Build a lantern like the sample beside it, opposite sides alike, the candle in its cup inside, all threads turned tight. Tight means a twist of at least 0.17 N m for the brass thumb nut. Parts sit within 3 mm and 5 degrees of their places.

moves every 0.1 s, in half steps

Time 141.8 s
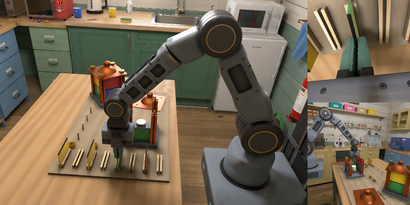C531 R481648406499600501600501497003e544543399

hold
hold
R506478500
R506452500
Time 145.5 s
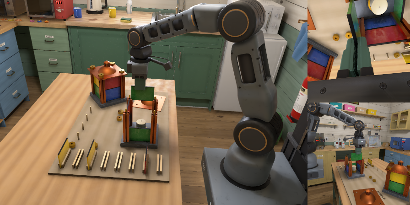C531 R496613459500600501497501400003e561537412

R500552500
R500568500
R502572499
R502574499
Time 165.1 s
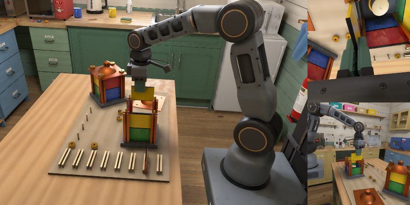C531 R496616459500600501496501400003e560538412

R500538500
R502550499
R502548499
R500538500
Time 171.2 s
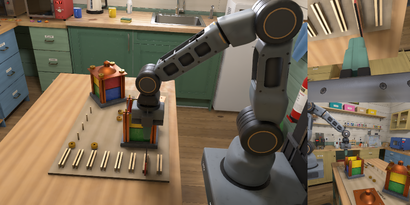C531 R504626408499600500600501496000e575532396

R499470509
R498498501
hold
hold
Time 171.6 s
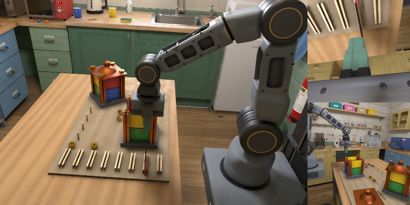C531 R504622409500600500600500496000e577532396

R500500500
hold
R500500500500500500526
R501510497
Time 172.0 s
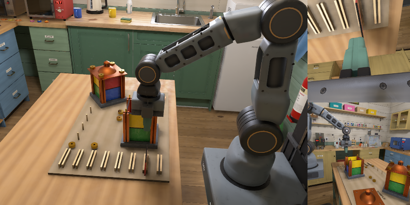C531 R504622409500600500600500496000e577532396

R499528492
R499548485
R500564481
R500568481
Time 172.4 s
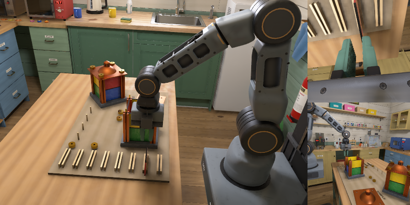C531 R504632406500600500600500496019e572533397

R500566481
R501554485
R501536489
R501518496
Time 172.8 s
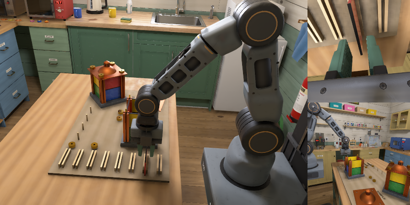C531 R504643403500600500600500496026e564535397

R501506497
R500500500
hold
hold
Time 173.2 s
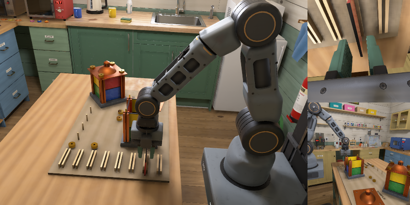C531 R504644403500600500600500497026e563535397

R500500500
hold
hold
hold
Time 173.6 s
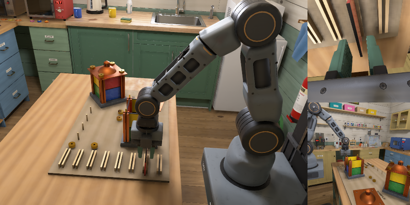C531 R504644402500600500600500496026e563535397

hold
R499514504
R499528509
R500530506500498500500
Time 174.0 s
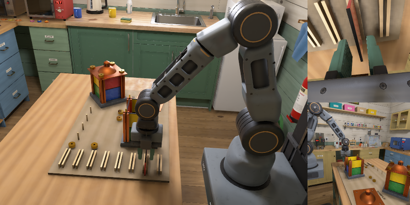C531 R504647403500600500600500497026e560536397

R501524502
R502514499
hold
hold
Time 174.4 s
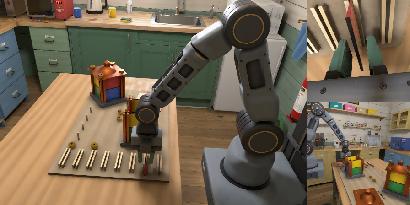C531 R504651404500600500600500497026e558536398

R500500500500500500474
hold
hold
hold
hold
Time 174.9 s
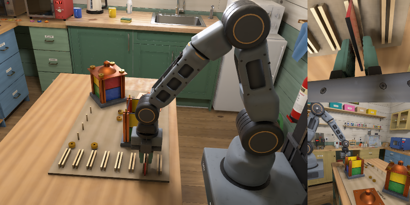C531 R504651404500600500600500497012e558537398

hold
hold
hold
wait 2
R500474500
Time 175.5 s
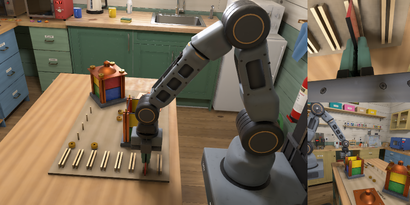C531 R504651404500600500600500497003e558537398

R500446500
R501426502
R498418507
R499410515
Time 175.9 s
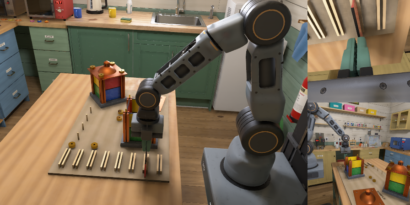C531 R504636404499600500600501497000e569533397

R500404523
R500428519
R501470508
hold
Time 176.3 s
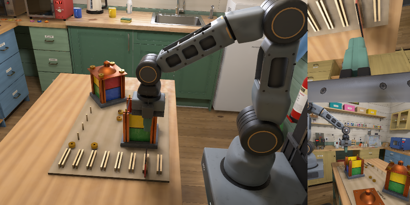C531 R504621408499600500600501497000e578532396

hold
R500518494500500500526
R500538487
R499558484
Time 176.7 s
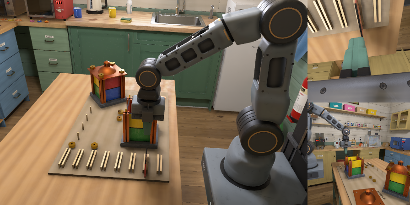C531 R504625406500600500600500497000e576532396

R500568481
R499570479
R500564481
R499548485
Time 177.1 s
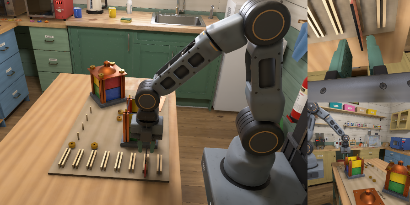C531 R504640402500600500600500497026e566534397

R499530492
R501514496
hold
hold
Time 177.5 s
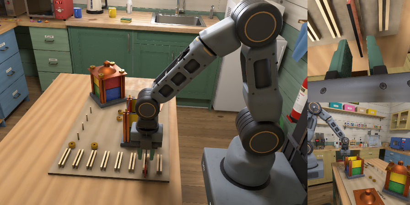C531 R504644401500600500600500497026e563535396

hold
R499512503
R500524506
R501526504
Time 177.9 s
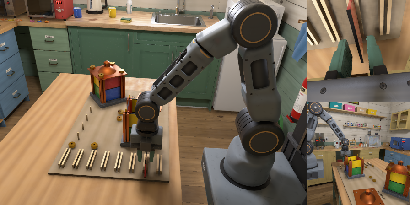C531 R503648402499600500600501497026e561535397

R501522502
R502514499502498499500
R500504500
R500498500500500500500
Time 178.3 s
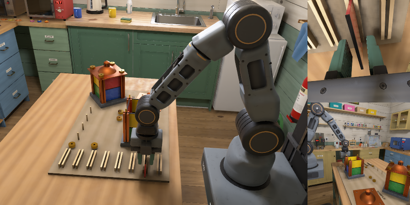C531 R504650401500600501600500498026e558536397

R500498500500500500474
R500500500
hold
hold
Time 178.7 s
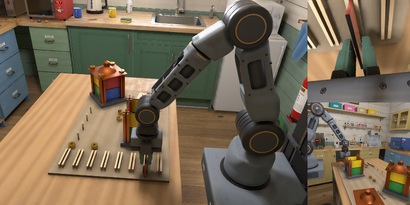C531 R504650402500600501600500498009e558536397

hold
hold
hold
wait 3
R500474500
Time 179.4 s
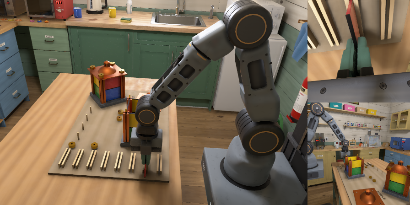C531 R504650402500600501600500498003e558536397

R500444500
R499426503
R498418507
R500408517
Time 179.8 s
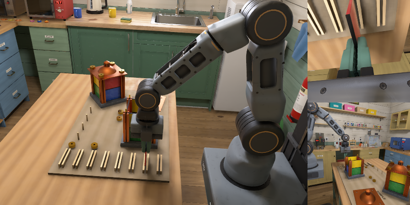C531 R504635402500600501600500498003e570533396

R500400525
R500398530
R500402536
R501424559
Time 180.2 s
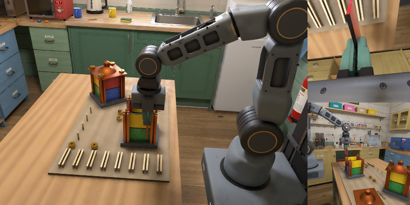C531 R504613409500600501600500498003e581532395

R503450582
R501478597
R501498597
R501506578
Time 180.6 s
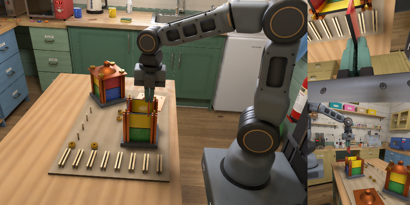C531 R505606428500600501600500498003e579532397

R502508554
R501506527
hold
R501502502
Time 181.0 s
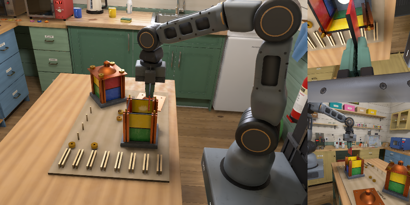C531 R505607435500600501600500498003e577532399

hold
R501500504
R513500519500502500500
R524504534
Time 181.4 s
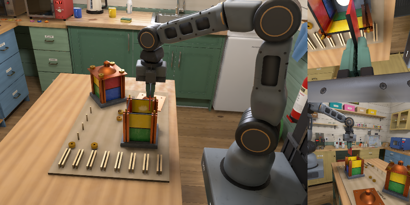C531 R506607437500600501600500497003e577532399

R524516534
R517528526
R508528512
R503522503
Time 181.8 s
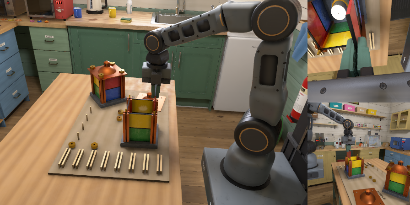C531 R510612443500600501600500497003e577532400

R502518499
R500514500
R500508500
hold
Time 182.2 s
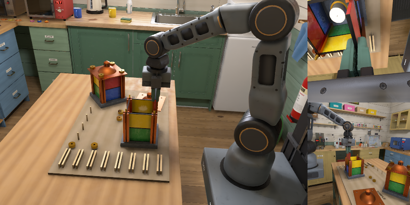C531 R510615443500600501600500497003e576532401

hold
hold
R500518500
R500538500
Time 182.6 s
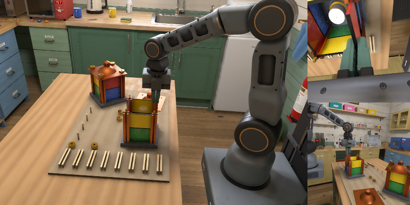C531 R510618443500600501600500497003e575533401

R500548500
R500550500
R500538500
R500524500
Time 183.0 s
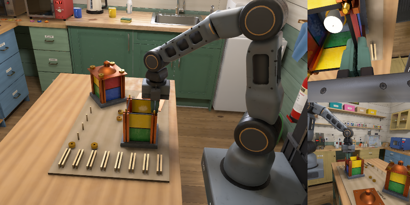C531 R510627443500600501600500497003e571533404

R500516500
R500514500
hold
hold
R502502499500500500511
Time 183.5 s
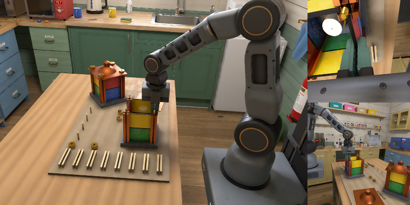C531 R510629443500600501600500497003e570534404

hold
hold
hold
hold
